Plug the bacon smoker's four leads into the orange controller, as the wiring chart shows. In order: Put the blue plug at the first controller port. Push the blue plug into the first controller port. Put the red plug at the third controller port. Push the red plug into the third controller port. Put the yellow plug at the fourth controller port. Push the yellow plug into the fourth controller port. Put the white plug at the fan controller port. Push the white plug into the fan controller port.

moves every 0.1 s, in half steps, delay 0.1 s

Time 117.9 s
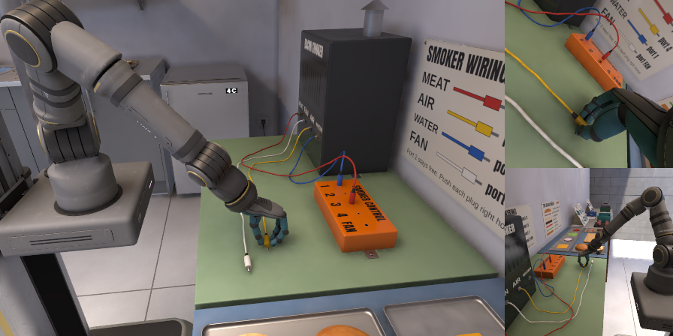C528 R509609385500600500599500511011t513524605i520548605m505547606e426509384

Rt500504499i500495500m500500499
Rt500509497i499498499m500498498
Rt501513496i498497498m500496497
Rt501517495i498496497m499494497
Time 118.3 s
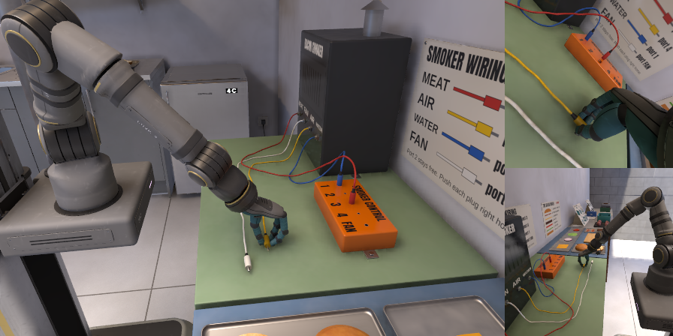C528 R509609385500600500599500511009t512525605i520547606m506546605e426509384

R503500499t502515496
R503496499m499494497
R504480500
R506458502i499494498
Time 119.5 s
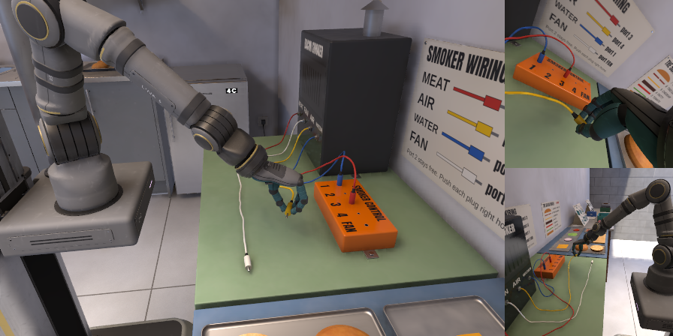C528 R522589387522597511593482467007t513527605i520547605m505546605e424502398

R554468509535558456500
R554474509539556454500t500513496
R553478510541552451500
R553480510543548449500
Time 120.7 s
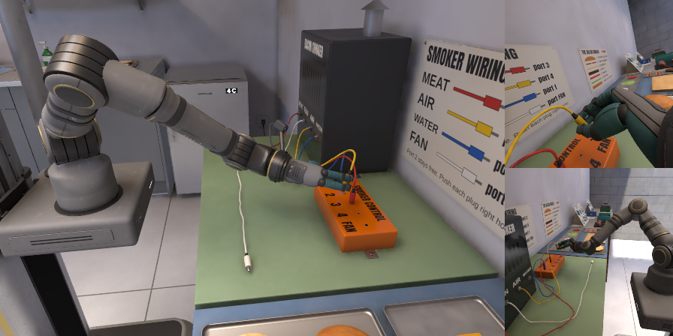C528 R548580392594530519524485404007t512527605i520547605m505546605e442526377

R540512509537522450500
R533516507528516461500
R524518506517510473500
R517514504510506485500
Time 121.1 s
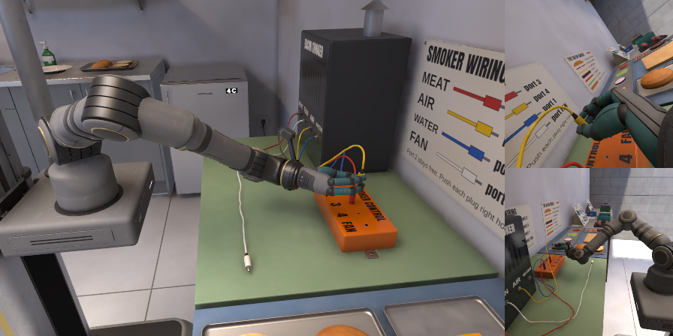C528 R554581393599504512512498401007t512527605i520547605m505547605e451539377

R509510504e512526500
R504504500502502497500
hold
hold
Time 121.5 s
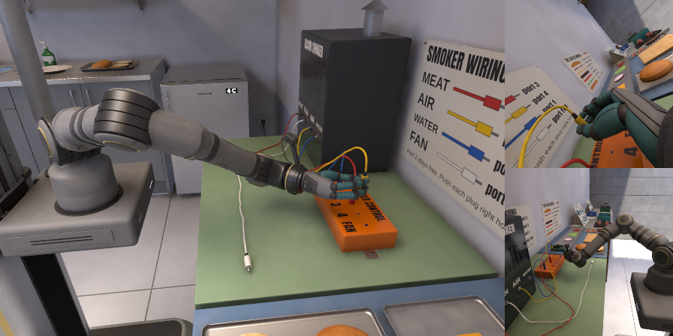C528 R555582393599500511511500401007t512527605i520547605m505547605e452542377

Rt502513496m500493497
hold
hold
R500516500
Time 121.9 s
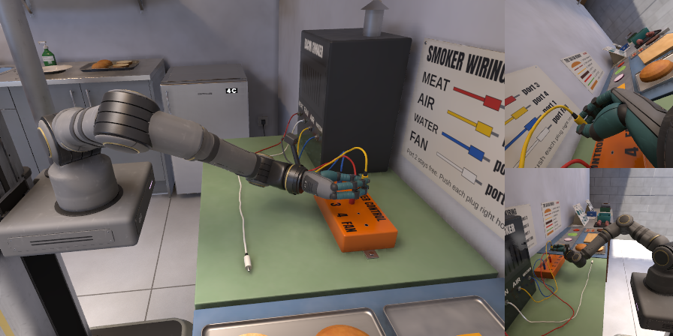C528 R555582393599500511511500401007t512527605i520547605m506547606e452542377

R500530500497500501500
R499544497
R499550497496500500500
R499546497
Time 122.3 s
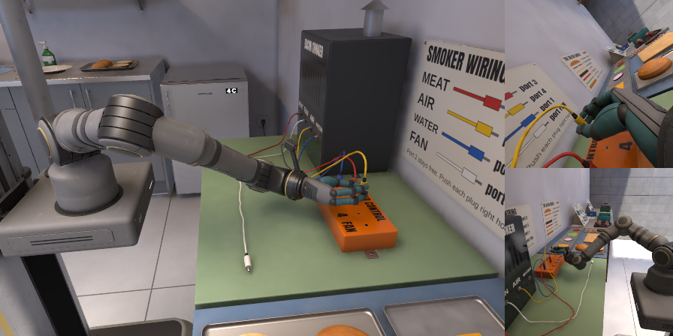C528 R555587393599500511511499401007t512527605i520547605m506547606e454545377

R498542499
R499532502
R500524500
R501516498
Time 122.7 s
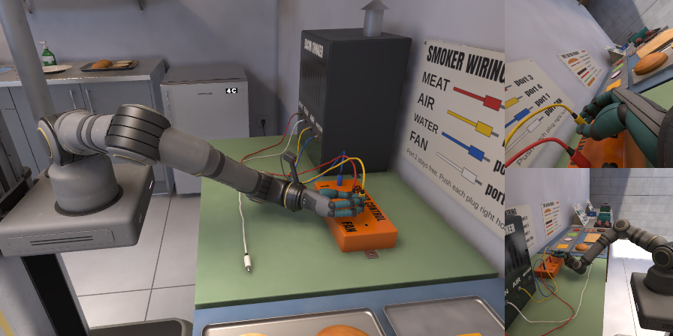C528 R555593393599500511511498401007t512527605i520547605m506547606e455549378

R500512500
R500510500
R500510500
hold
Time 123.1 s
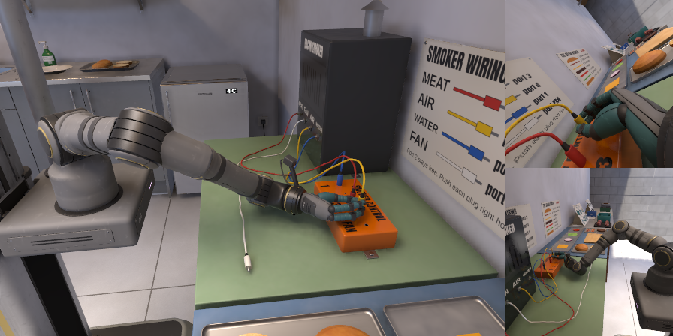C528 R555595393599500511511498401007t512527605i520547605m506546606e456550378

hold
hold
R500502500
hold
hold
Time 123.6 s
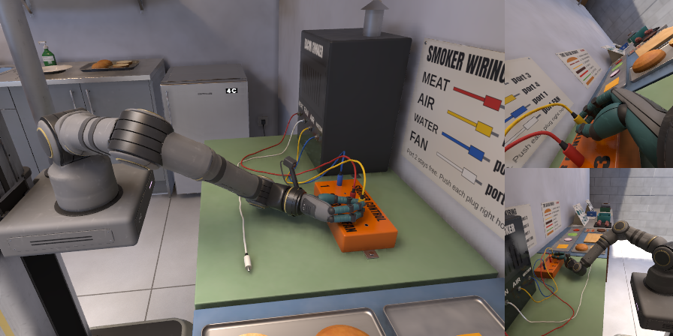C528 R555595393599500511511498401007t513527605i520547605m506546606e456550378

R500506500t502517494i498492497m499491495
R501510503t502518494m499490495
R501514503
R501514503
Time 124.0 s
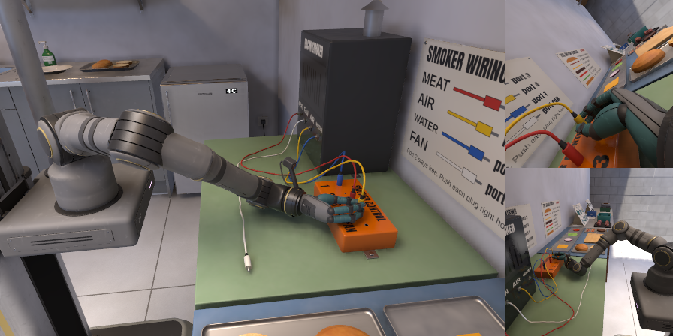C528 R555596393599500511511497401007t514527605i520547605m506546605e456551378

hold
R502508501
hold
hold
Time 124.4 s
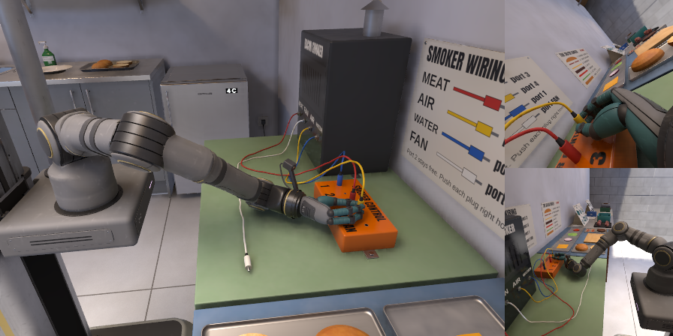C528 R555597393599500511511497401007t514527605i520547605m506546605e456551379

hold
R502502501t500509498i499496499m499495498
Rt499500500i500499500m500499500
R502500501t500499500i500501500m500501500
R502498501t500499500i500502500m500502500
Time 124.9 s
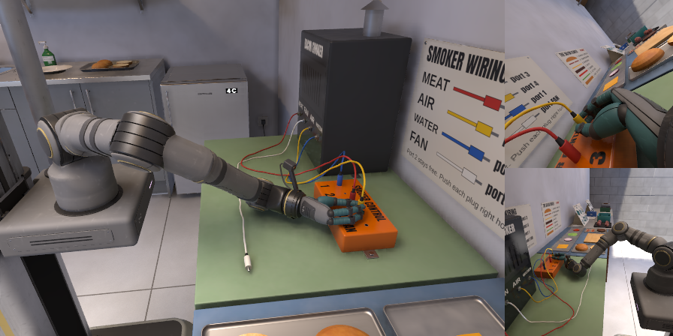C528 R555597393599500511511498401010t514525605i520548606m506547606e456551378

Rt500498499i500503499m500502499
R497494501t500498500i500503500m500503500
R481486497t499493499i500508500m500511499
R464474493499498502500t499494500i500508501
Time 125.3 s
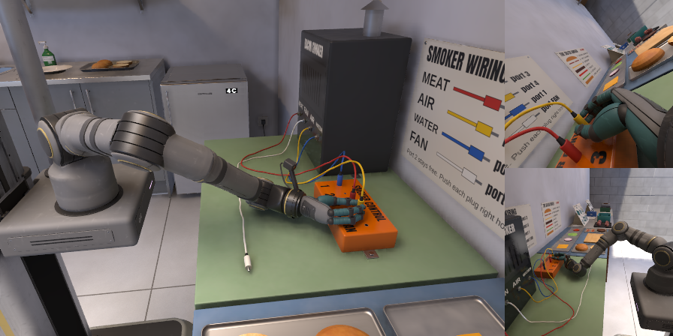C528 R554596393599500511511498401016t514523605i520552605m506552606e456551378

R457462489492492509500t499497500i500506500m499507500
R462454485481484519500i500503500
R476456485468474532500
R488462485458466539500
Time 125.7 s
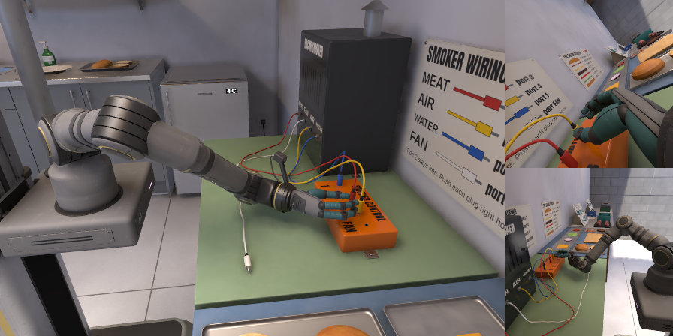C528 R548590392598509517518491402026t513520605i520558605m505559606e450540375

R499470487452460545500
R504474491451458547500
R507476493450456548500
R509476494450458548500
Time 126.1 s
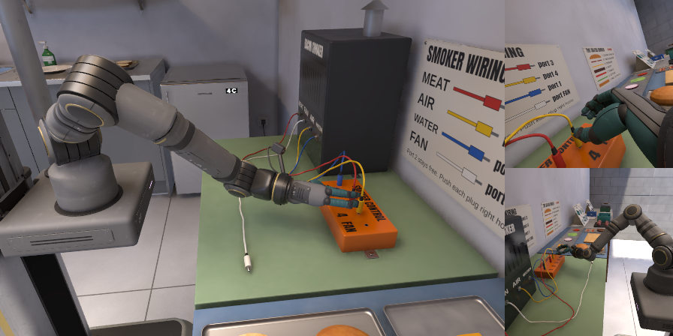C528 R548587390587538531542474413026t513520605i520558606m505559606e442526377

R512478496450456548500
R515478495451456547500
R517480496451454547500
R517482496451454547500
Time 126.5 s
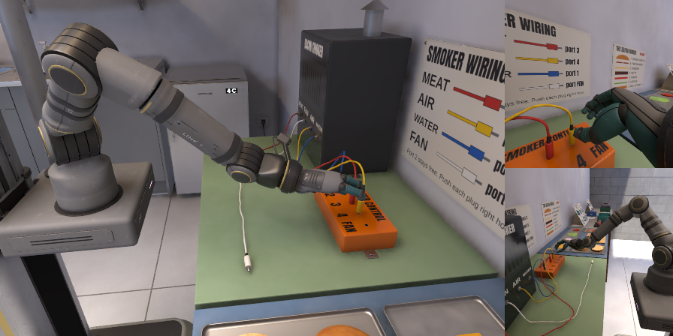C528 R550585390566566535568467434026t513520605i520558606m505559606e438517383

R517484499451452547500
R518488502452452545500
R519490503453450543500
R521492504453450543500
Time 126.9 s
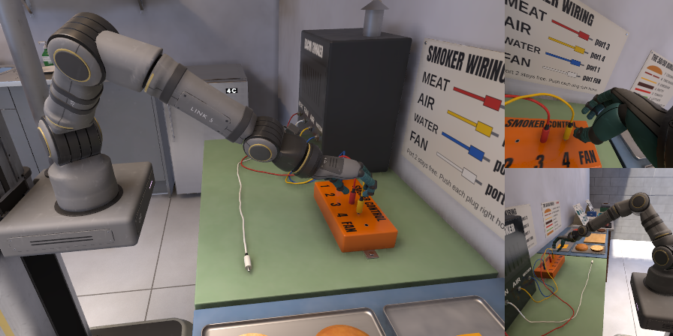C528 R552584390539588528589473463026t513520605i520558606m505559606e440516387

R523496505454448542500
R522500507454448542500
R521506509456450538500
R520512513461454534500
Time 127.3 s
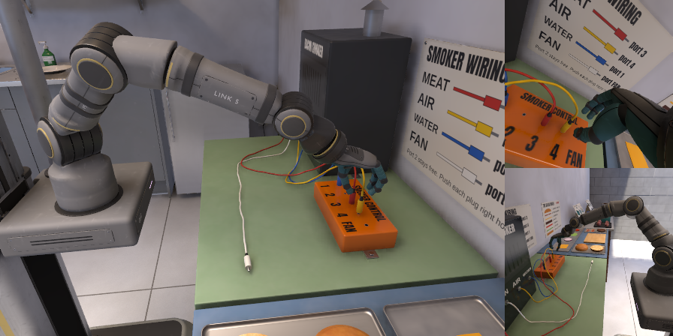C528 R554584390512599512599489494026t513520605i520558606m505559606e447521389

R517524518472466525500
R512534522483480515500
R507534519
R506526513
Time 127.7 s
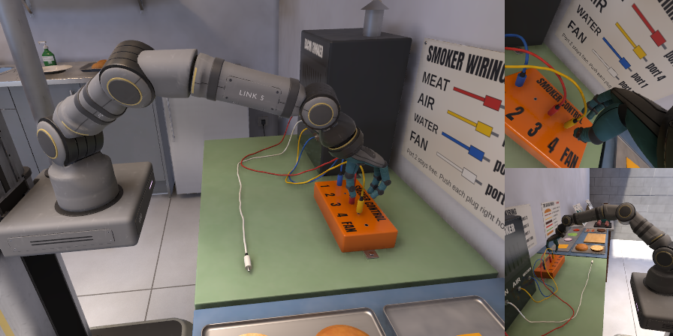C528 R556588393500600500599500510026t513520605i520558606m505559606e453527392

hold
R502508504
hold
hold
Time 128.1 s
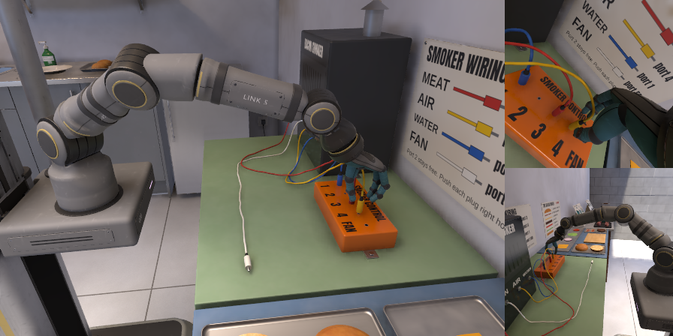C528 R557590394500600500599500510026t513520605i520558606m505559606e454528392

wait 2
Rt499507500i500494500m500494500
hold
Rt500507500i500494500m500494500
Rt500507500i500494500m500494500
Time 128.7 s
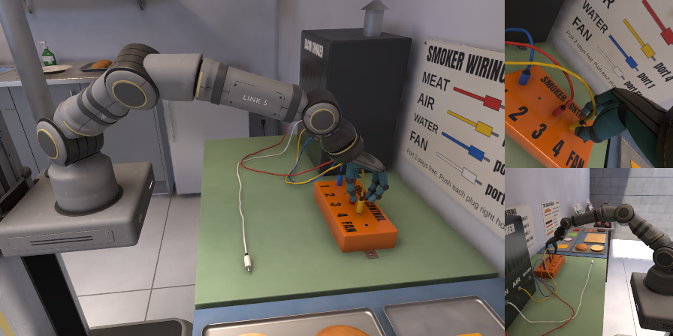C528 R557590394500600500599500510016t512525605i520554606m505554606e454528392

Rt500506500i500494500m500494500
Rt500506500i500494500m500494500
Rt500506499i500493499m500494499
Rt500502499i500494499m500494499
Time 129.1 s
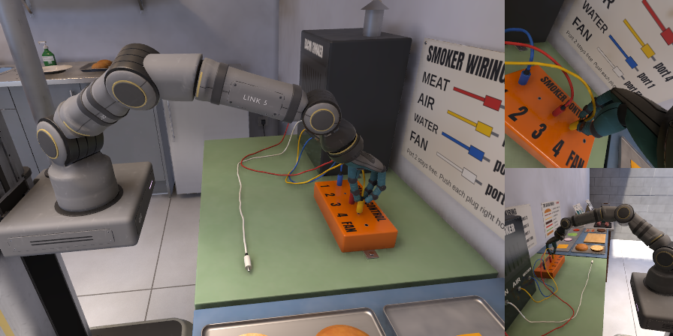C528 R557590394500600500599500510004t513531605i520547606m505547606e454528392

R500500500500498500500t500505498i499498499m500499499
R497502501t501509497i499498499m500498498
R497506501t501514495i498497498m500497497
R497512501m500495498
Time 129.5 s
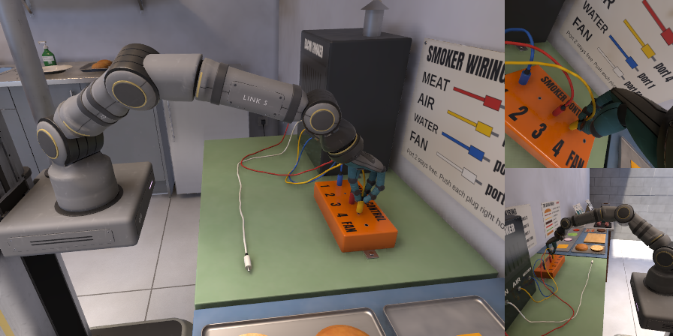C528 R556590394500600500599500511000t513533605i520545605m505546605e454528392

R497518501
R499522502t501511496i499495498
R499526502
R499530502
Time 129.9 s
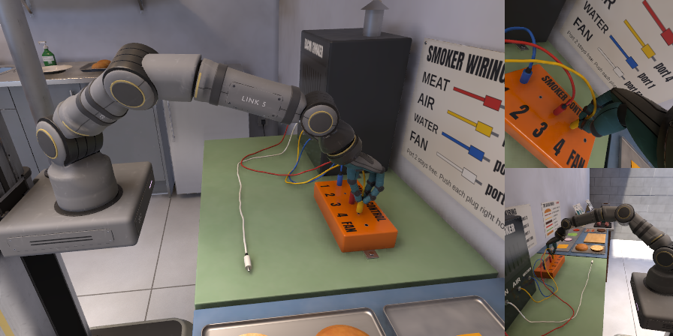C528 R556591394501600500599499511000t513534604i520546605m506546605e454528392

R499530502
hold
R500528500
hold
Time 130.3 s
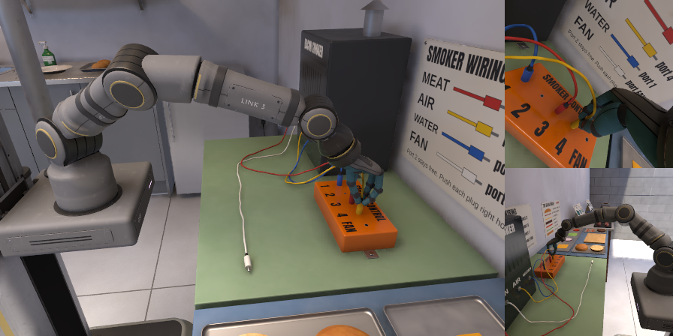C528 R556592394501600500599499511000t512534604i521545605m506546605e454528392

hold
hold
R500512500
R500504500
R500498500
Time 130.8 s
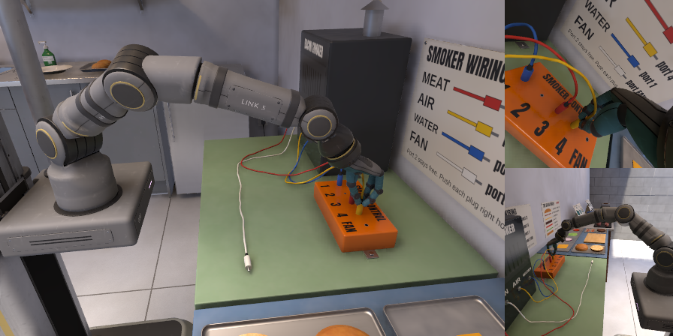C528 R556592394501600500599499511000t512534604i521545605m506546606e454528392

R500494500
hold
hold
hold
hold
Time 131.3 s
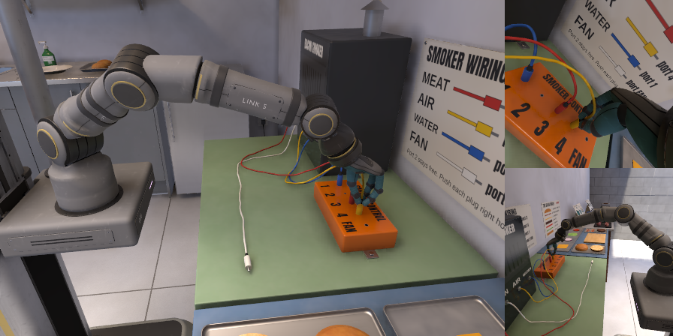C528 R556592393500600500599500511000t512534604i521545605m506546606e454528392

hold
R499496502
R501494503
hold
hold
R499496502
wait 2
R500496500m499495497
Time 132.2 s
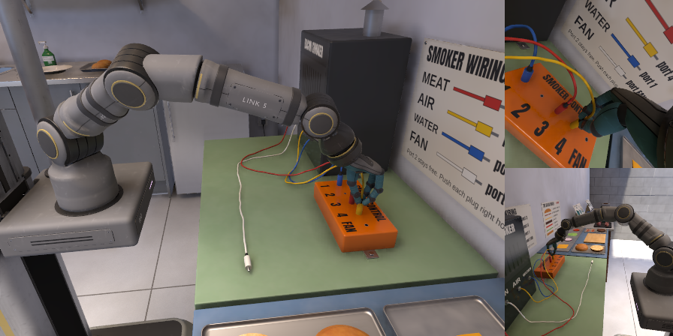C528 R556592394500600500599500511000t512534604i521546605m506546606e454528392

Rt501505498i499499499m499499498
R501496498t501494500i500507500m500507499
R499496497t500487501i499510501m500511500
Rt500486501i500511501m500512501
R498498496t500489500i500508500
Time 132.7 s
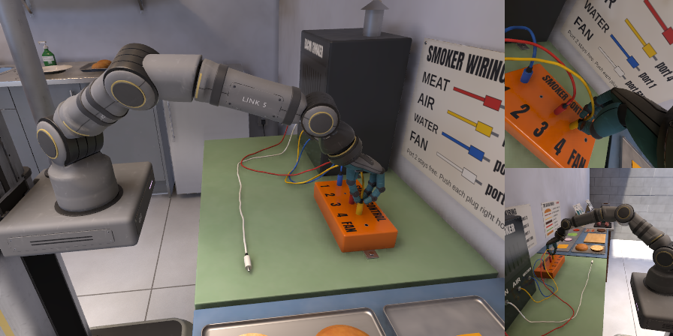C528 R556591394500600500599500511013t513527604i520552605m505553605e454528392

R498478489t500495500
R492456478
R475436462
R453428448
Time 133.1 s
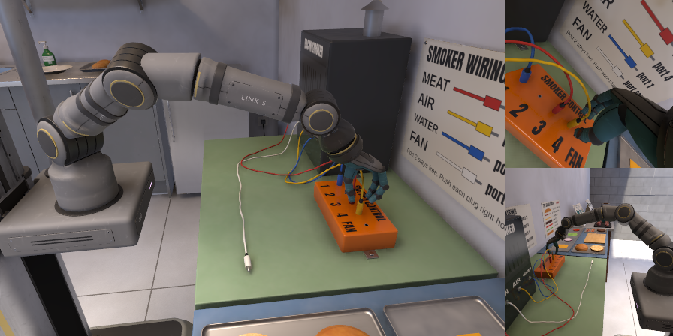C528 R556588392500600500599500511026t513520605i520558605m505559606e452526391

R422438440
R398458441
R383482446
R374502452
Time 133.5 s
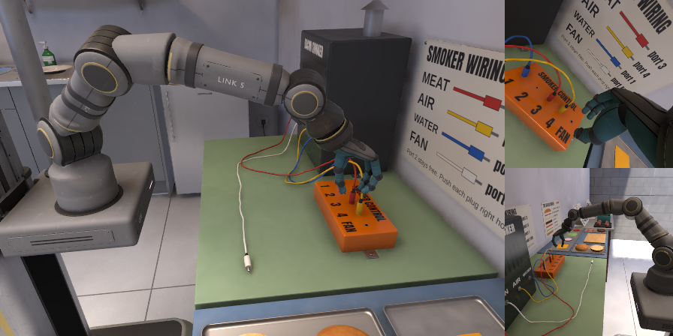C528 R544579383501600500599499511026t513520605i520558605m505559606e440516387

R372520455
R371534460
R371544464
R373552468
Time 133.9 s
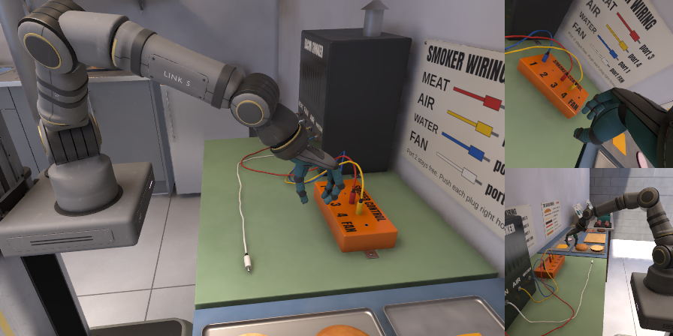C528 R525581376501600500599499511026t513520605i520558605m505559606e425508386

R378558471
R386562474
R406562480
R430554486
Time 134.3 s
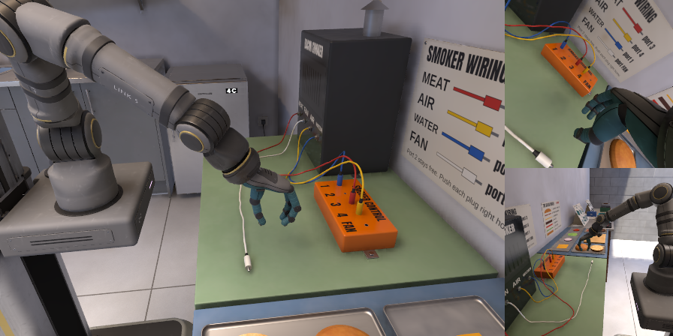C528 R506590371501600500599499511026t513520605i520558605m505559606e413506385

R456542491
R474528495
R488516497
hold
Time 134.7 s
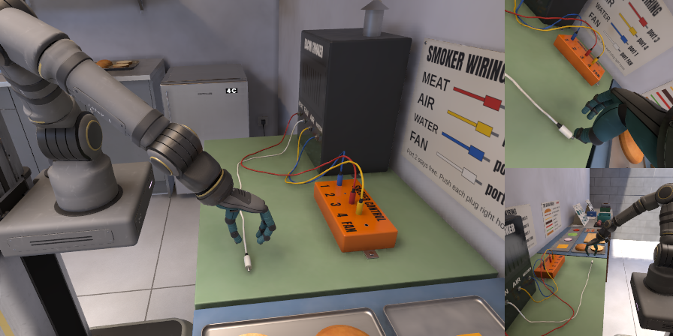C528 R498596370500600500599500511026t513520605i520558605m505559606e410506383

hold
R500502500
hold
hold
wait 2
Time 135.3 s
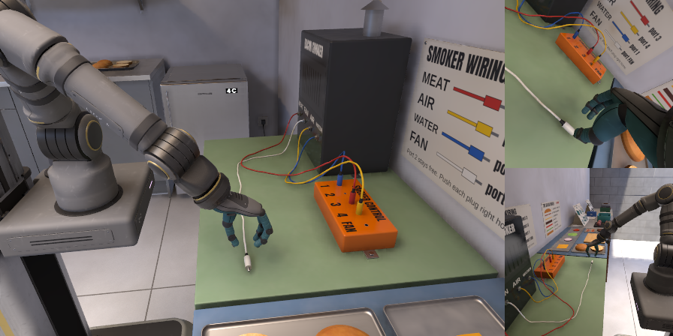C528 R498597370500600500599500511026t513520605i520558605m505559606e410507383

hold
hold
R503502499
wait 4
R502514501
R503530499500498500500
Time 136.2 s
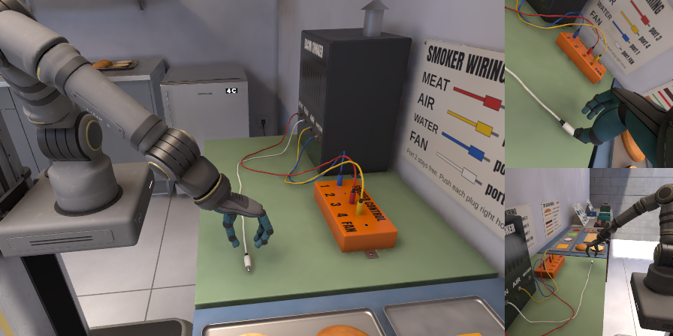C528 R498597370500600500599500511026t513520605i520558605m505559606e410507382

R503546499
R503552499
R502552501
R502546501
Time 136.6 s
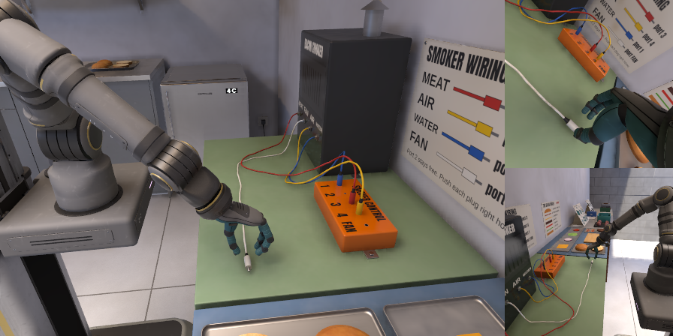C528 R498604370500600500599500512026t513520605i520558605m505559606e413510378

R500534500
R500522500
R500512500
hold
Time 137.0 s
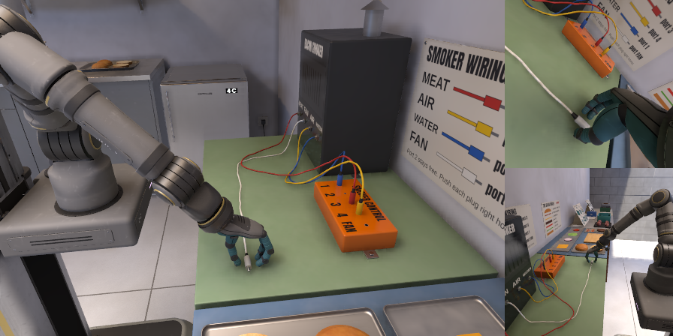C528 R498609370500600500599500512026t513520605i520558605m505559605e414512376

hold
hold
Rt500506500i500496500m500495500
hold
Ri500496500m500495500
